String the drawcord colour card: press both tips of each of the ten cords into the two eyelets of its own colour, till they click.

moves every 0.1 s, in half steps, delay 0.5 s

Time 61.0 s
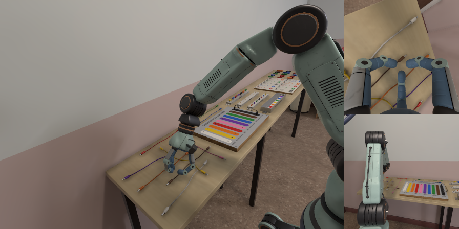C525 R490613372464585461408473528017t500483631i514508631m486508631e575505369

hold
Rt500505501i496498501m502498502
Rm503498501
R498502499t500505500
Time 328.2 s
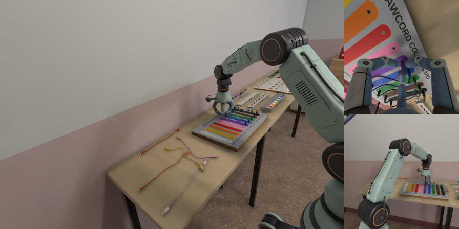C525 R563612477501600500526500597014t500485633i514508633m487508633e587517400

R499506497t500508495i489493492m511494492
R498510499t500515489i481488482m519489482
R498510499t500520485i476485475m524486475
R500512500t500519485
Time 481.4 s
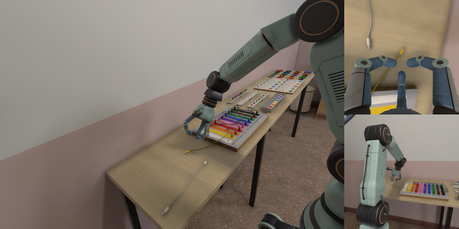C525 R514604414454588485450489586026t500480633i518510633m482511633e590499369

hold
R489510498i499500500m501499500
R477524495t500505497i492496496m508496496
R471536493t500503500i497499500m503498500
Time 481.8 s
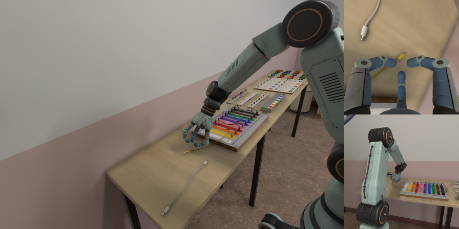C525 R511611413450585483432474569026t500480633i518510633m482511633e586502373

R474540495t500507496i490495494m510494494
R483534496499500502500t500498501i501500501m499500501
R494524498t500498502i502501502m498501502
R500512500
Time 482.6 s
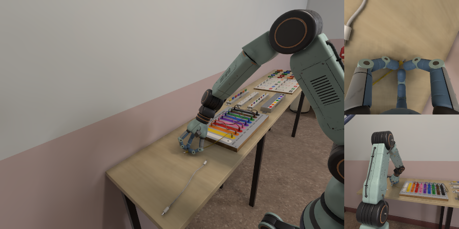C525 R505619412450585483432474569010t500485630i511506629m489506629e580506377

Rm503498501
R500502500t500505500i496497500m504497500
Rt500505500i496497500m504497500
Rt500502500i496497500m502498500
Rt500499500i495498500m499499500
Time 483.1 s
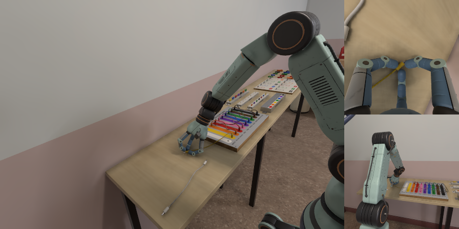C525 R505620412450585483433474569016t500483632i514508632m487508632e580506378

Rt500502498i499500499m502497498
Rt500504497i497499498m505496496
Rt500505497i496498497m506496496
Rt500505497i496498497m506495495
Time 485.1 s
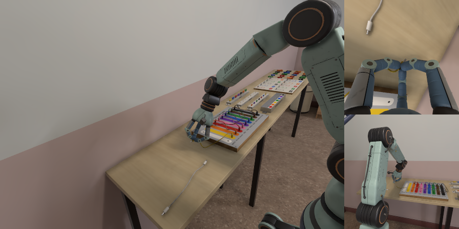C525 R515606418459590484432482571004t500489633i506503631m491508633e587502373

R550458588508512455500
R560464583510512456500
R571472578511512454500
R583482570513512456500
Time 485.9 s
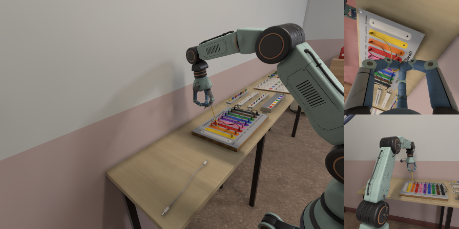C525 R540583457522597494448517584003t500489633i505503630m491507634e577516391

R470556473514506468500
R433564453508502477500t500508493i500500501m508490491
R423562449504502486500t500507494m507493493
R429560448
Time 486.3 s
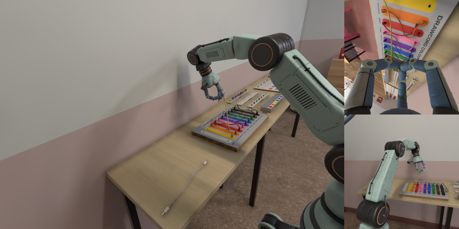C525 R558582468545589498460522589003t500489633i505503630m491507633e576520396

R435556453501500498500i500500501
R452550461
R465546470
R478536478
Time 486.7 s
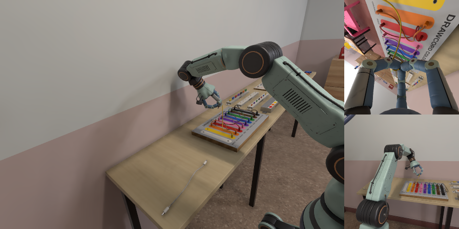C525 R550594461563578502468523592004t500489633i506504631m490506633e566527396

R486524486
R493512493
hold
hold
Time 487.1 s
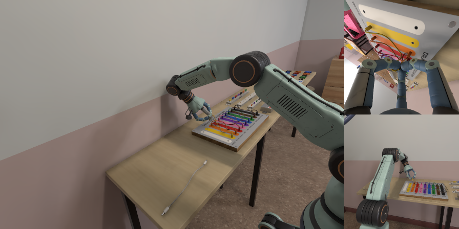C525 R539604453564577503469522592004t500489633i507504631m490506633e561531394

hold
hold
hold
R501510503497500505500
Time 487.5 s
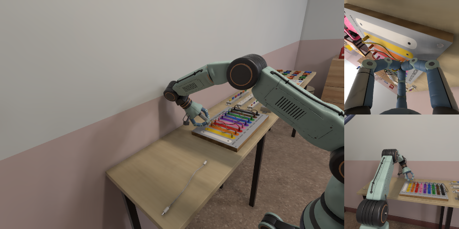C525 R537609451564577503469523592004t500489633i507504631m490506633e558533394

R502518504493500510500
R503518502
R502512501
R500506500
hold
R500502500
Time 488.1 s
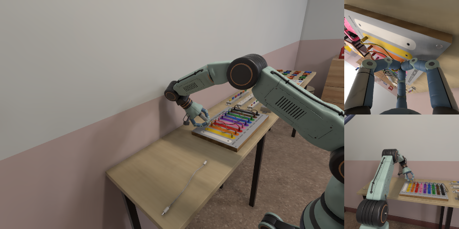C525 R537610451562579501468523592004t500489633i507504631m490506633e558533394

hold
hold
Rt500508494i499498500m509493492
Ri498497500m510492491
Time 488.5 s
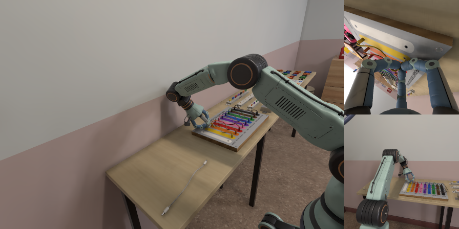C525 R537612451560580501468524592004t500489633i507504631m490506633e559533395

Rt500509493i497497499m511492490
hold
hold
R500498500i498499500
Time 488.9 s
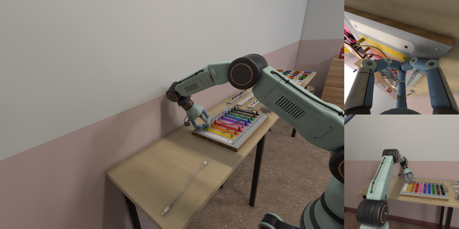C525 R537612451560580501468524592004t500489633i507504631m490506633e559533395

R500496500499500502500
R502496497493500503500i499500501m509492491
R504498493491500503500t500507494i500500501m508493492
R505502496
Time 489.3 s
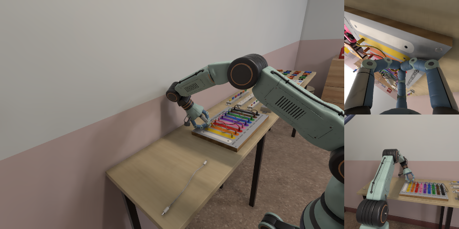C525 R537612451560580501468524592004t500489633i506503630m490506633e559533395

R504504498497500501500
R500504500
R500504500
R500504500
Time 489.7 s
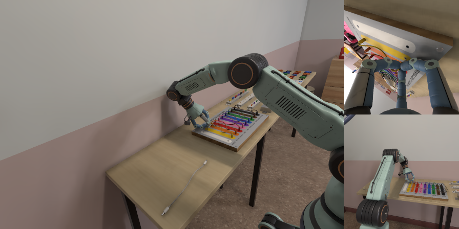C525 R537612451559581498467526591003t500489633i506503630m490506633e559533395

hold
hold
R497500501t500509494i499500502m510492491
R494500501t500509493i498499501m511491490
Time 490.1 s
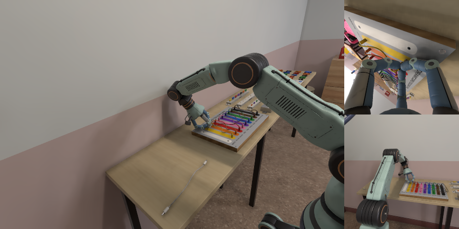C525 R538612450558581497467528590004t500489633i506503630m490506633e560532395

R493500500t500508494i499500501m509492491
R493500500t500507494i500500501m508493492
Rt500507495
R496502499501500503500t500508494i499500500m509492491
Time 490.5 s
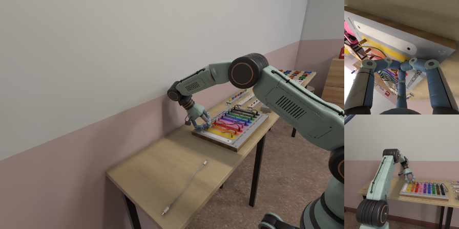C525 R538612450558581497467528590004t500489633i506503630m490506633e560533395

R497502498501500506500i498499499m510491491
R498504499500500507500t500509493i497498498m510491490
R499504502499500509500
R499504504501500510500i498499499
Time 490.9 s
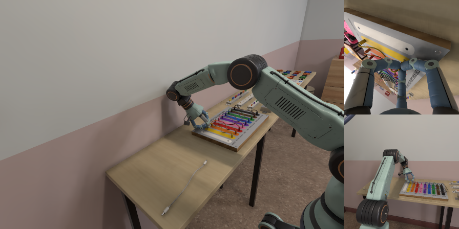C525 R536612450559581497467528590004t500489633i507503632m490507633e559534395

R501504503502500508500
R502504501500500507500
R501504498500498507500t500508494i499500500m509490491
R499504497501498506500t500509494i498499500m510490491
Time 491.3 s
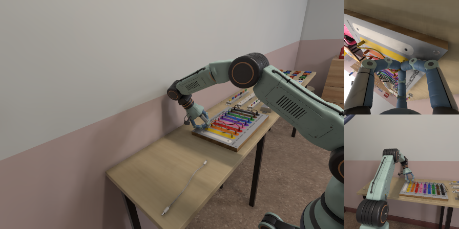C525 R536613450555583497466526590004t500489633i506503631m490507633e560532395

R498504499501500506500
R498504499499500504500
R500504500499500504500
hold
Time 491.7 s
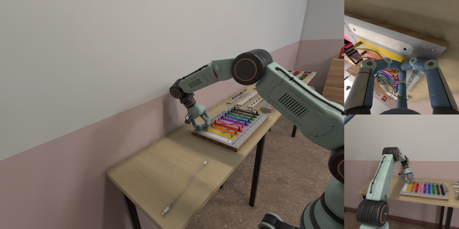C525 R536613451550587497464523590004t500489632i506503631m491507633e562530394

hold
hold
Rt500507495i499500499m508492493
Rt500502499i499500500m503497498
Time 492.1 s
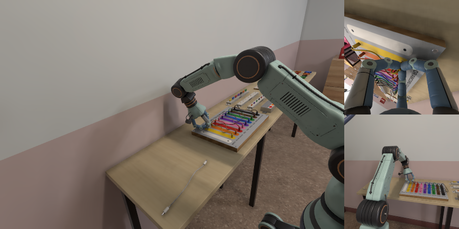C525 R536613450547588498463522590004t500489632i506503632m490507633e563528394

Rt500499500i501501500m499500500
Rt500497500i503502500m497502500
Rt500495500i505503500m495503500
Rt500492500i509505501m493503500
Rt500495500m496501500
Ri507504501
R500500500501504503500i506504502m500499500
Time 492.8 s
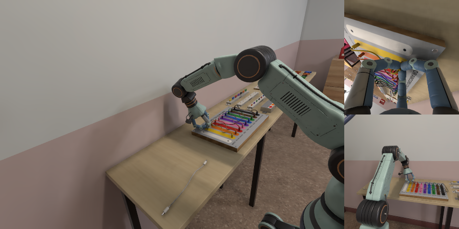C525 R536614450546589498463521590004t500489633i506503632m490507633e564527394

R502500501504518512500i506504502
R504498501509536523500
R507494500512544529500
R507494500512544529500i499500500
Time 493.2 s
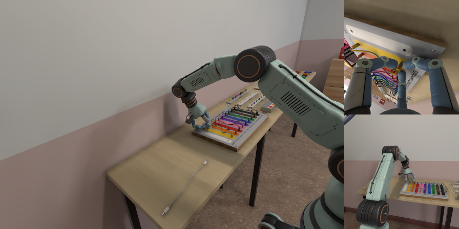C525 R536614450546589498463521590018t500481633i512507631m484510633e564527394

R508494498512544529500i498499500
R506494499511544531500
R506494499512546532500i499499500
R506496499512542529500
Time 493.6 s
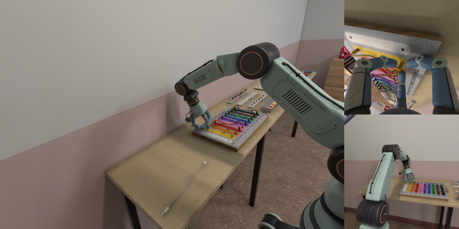C525 R536613450537593495474515595022t500481633i517510633m484509633e567524393

R506498499506526516500
hold
R500500500500500500500
hold
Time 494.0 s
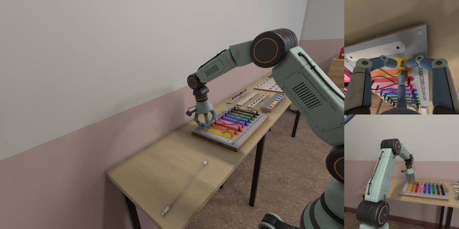C525 R537612450510599496510503599022t500481633i516510633m484509633e578513388

R500500500t500505500i495497500m504497500
R496500502
R492500504t500505500i495497500m505497500
Rt500504500i495497500m505498500
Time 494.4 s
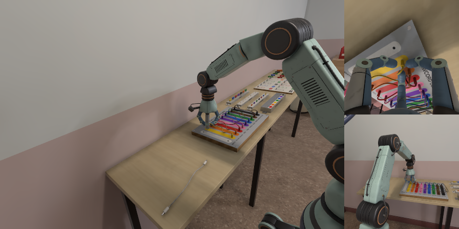C525 R537612450500600500526501597021t500481633i516510633m484509633e581510386

Rt500504500i495497500m505498500
Rt500504500i495497500m505497500
R502500501t500500499i499499499m501499499
R503504499t500508495i489494491m511494491
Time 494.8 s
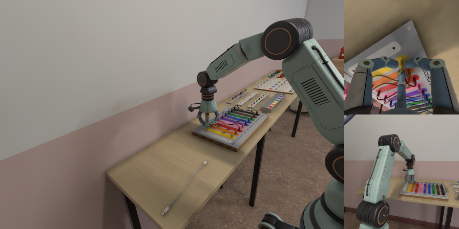C525 R537612451500600500525500597013t500485633i512507633m487507633e580511386

R503508499t500515489i480489481m520489482
R500508500t500519485i475486474m525486475
R500510500i476486475
R500514500
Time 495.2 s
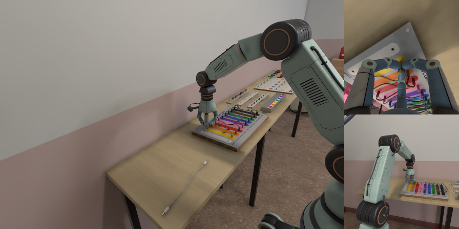C525 R536612451500600500525500597005t500489633i509505634m491505634e580511386

R500516500
R500516500
R500516500
R500516500
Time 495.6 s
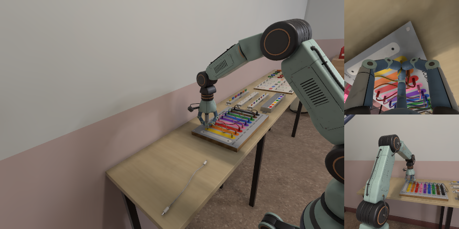C525 R536612451500600500525500597003t500490632i508505632m491505632e580511387

R500518500
hold
hold
R500510500t500516487i478487478m522487478
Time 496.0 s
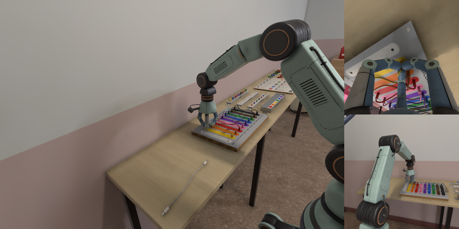C525 R536613451500600500525500597003t500490632i508505632m491505632e580511387

R500502500t500506494i489494489m511493489
R500500500t500494500i504502498m496502498
R500498500t500490501i510506500m491505500
R500492500t500489502i512507501m489506501
R500488500t500493501i509505502m492505502
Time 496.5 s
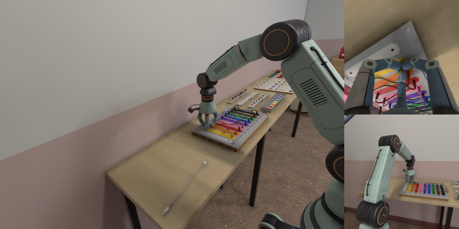C525 R537613451500600500525500597003t500490632i508505632m491505632e580511387

R498478499t500498500i503502501m497502501
R499466494500496500500
R495454482503472499500t500501500
R490450467505444496500
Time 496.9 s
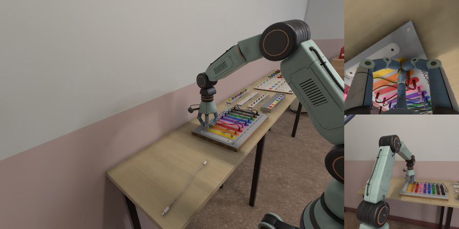C525 R537613451500600500525500597016t500483632i513507631m487508631e580511387

R488464453507422493500
R486482448506412492500
R487492451505408489500
R488496453503408488500
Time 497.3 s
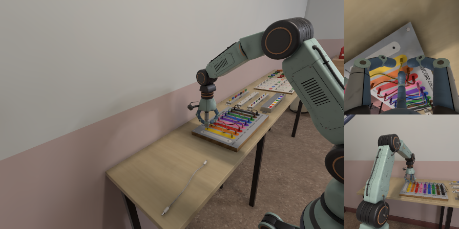C525 R536607450500600500522500598027t500479633i519511633m482511633e582508383

R488500453502408487500
R489502455501408484500
R488500456501408484500
R487500458499408483500
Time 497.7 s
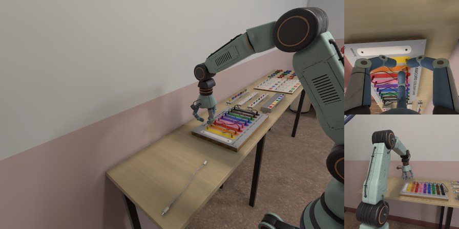C525 R534601441503600505471496596026t500479633i518511633m482511633e584504377

R489500459499408480500
R490500460498410477500
R490500460497410476500
R489500459495410475500
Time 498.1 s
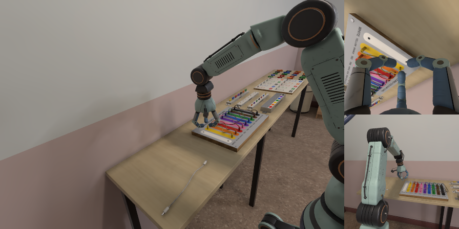C525 R531600431508599512416500554026t500479633i518511633m482511633e585501371

R489500462495410475500
R489500462493412474500
R490500460493412471500
R490502460492412468500
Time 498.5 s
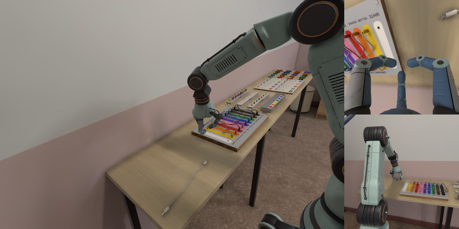C525 R529600422512598519402514488026t500479633i518511633m482511633e586500367

R488500461490412467500
R489500459489412466500
R489502459489414466500
R490502457488414463500
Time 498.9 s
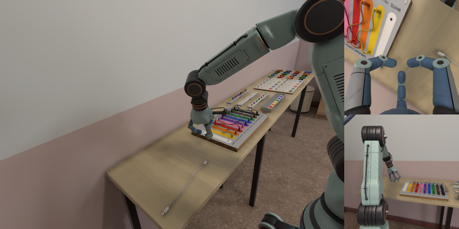C525 R527600414516596525436529429026t500479633i518511633m482511633e585499364

R488500456487416462500
R488502453485418461500
R488508453486418460500
R488516453484418458500
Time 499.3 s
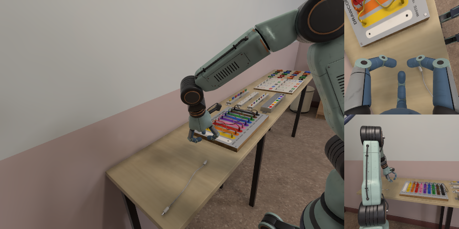C525 R524600404521592532511530405026t500479633i518511633m482511633e583500362

R489528459484422458500
R492538468485430461500
R495538482489452473500
R498530492493474486500
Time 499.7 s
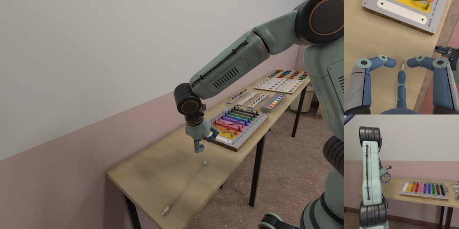C525 R522600396525590537565513425026t500479633i518511633m482511633e581500360

R499516497
R500504500498498499500
hold
hold
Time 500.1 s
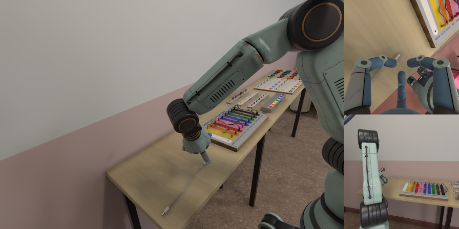C525 R520606387529586543595481475026t500479633i518511633m482511633e573503358

R505512511t500503500i497498500m503498500
R510526521t500505497i493496496m507496496
R514536526500502500500t500502500i497498500m503499500
R513540523t500507496i491495494m509495494
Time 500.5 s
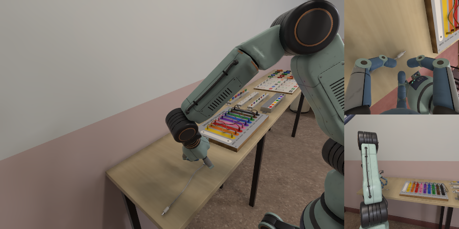C525 R519610386529585544596474487026t500479633i518511633m482511633e571505358

R509534515500502500500t500498501i501501501m499501501
R503524507t500498502i502501502m498501502
R499512502
Rt500499501
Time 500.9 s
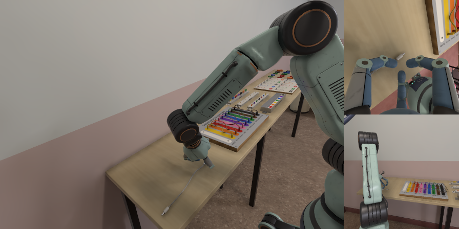C525 R521614389529585543596474487017t500483631i514508631m486508631e569506359

Ri501501501
Rm499500500
hold
R501502498
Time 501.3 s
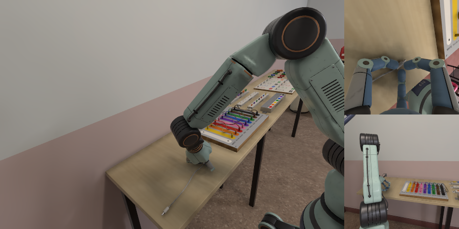C525 R522620392530585543595474485015t500483632i513508631m487508631e567507360

R501504498
hold
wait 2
R502502501501500498500t500505500i496497500m504498500
hold
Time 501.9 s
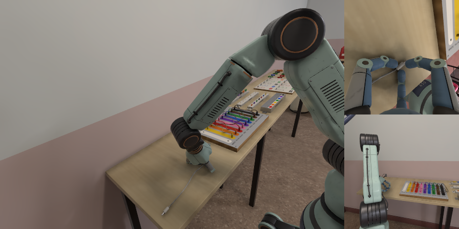C525 R522621391530585543595474485019t500482632i515509633m485509632e567507360

Rt500505500i495497500m504498500
R500502500t500504500i495497500m504497500
Rt500504500i495497499m504497500
Rt500499500i495497500m499500500
Rt500501498i498499498m502498497
Rt500504497i497499498m505496496
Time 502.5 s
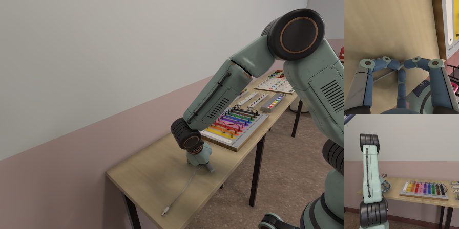C525 R523621392530585543595474485011t500487632i512507633m488507632e567508360

Ri499499498
Rt500503498i500500501m504497497
Rt500503498m504496496
Ri501501502
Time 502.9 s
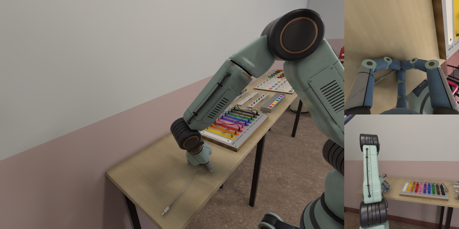C525 R523621391530585544595474485006t500488633i507504632m489507633e567508360

Rm504495496
hold
hold
R500492500t500505497i500500501m505494495
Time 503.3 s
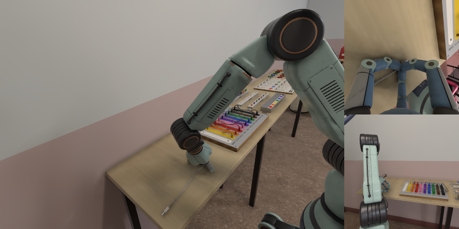C525 R523621391530585544595473485005t500488633i506503630m490507633e566508360

R498484499t500505496m506493494
R498476499i499499500
R499470502
R500462500
R499458502501504503500i499500500
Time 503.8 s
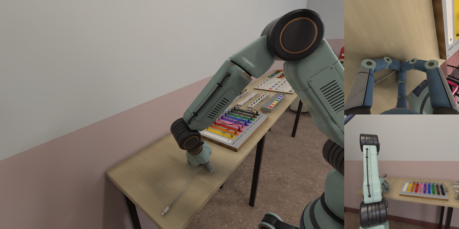C525 R523620392530585544595473485005t500488633i506504631m490507633e567507360

R499458509502524511500
R498460518506546521500
R496464521509566530500
R495466523510582535500
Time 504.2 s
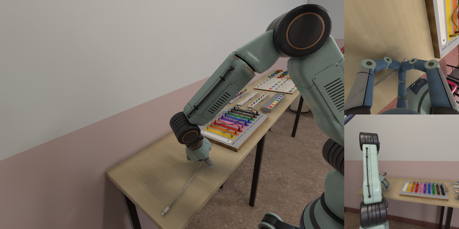C525 R522615392530585543595474485005t500488633i506503631m490507633e569506360

R495470526510588533500t500506495m506492493
R494472527509592530500t500507494i498499499m507491492
R494476527510590528500t500508494i497499499m508490492
R496480528511592524500
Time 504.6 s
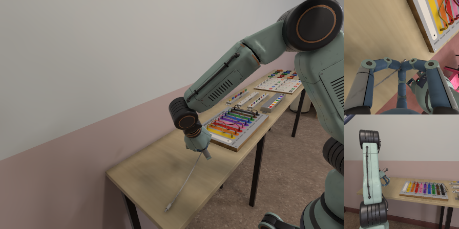C525 R522606394530587539591485462004t500488632i506503631m490507633e574503360

R496484528508594520500i498499499
R493488529510594518500t500507495i493496494m509494493
R495492530510594514500
R495496530508594510500
